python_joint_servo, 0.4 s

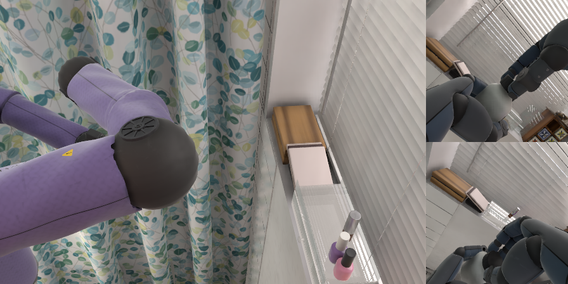R joints 106 41 -111 121 68 -101 134, 431 -249 196, 1 -1 -100, 56 -83 1, 18, tips 15 21 105, 26 55 106, 7 55 106. L joints 57 -9 -93 56 -137 -17 -74, 418 -272 141, -38 -93 0, -93 38 -1, 1, tips 17 -28 103, 26 -45 104, 7 -45 104. Torso joints 662. Camera 101 -669 752, 53 46 -71, 65 -76 0
right.servo_j([1.847, 0.718, -1.943, 2.115, 1.179, -1.765, 2.343])
right.gripper.move(0.018)
right.move_thumb(0.015, 0.021, 0.105)
right.move_index(0.026, 0.055, 0.106)
right.move_middle(0.007, 0.055, 0.106)
left.servo_j([0.988, -0.159, -1.628, 0.971, -2.395, -0.300, -1.288])
left.gripper.move(0.001)
left.move_thumb(0.017, -0.028, 0.103)
left.move_index(0.026, -0.045, 0.104)
left.move_middle(0.007, -0.045, 0.104)
torso.move(0.662)

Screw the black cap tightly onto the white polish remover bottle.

right.servo_j([1.883, 0.657, -1.990, 2.053, 1.295, -1.790, 2.506])
right.gripper.move(0.003)
right.move_thumb(0.022, 0.055, 0.090)
right.move_index(0.026, 0.031, 0.093)
right.move_middle(0.007, 0.040, 0.100)
left.servo_j([0.988, -0.162, -1.628, 0.969, -2.395, -0.297, -1.288])
left.gripper.move(0.000)
left.move_thumb(0.020, -0.057, 0.089)
left.move_index(0.026, -0.032, 0.097)
left.move_middle(0.007, -0.041, 0.103)
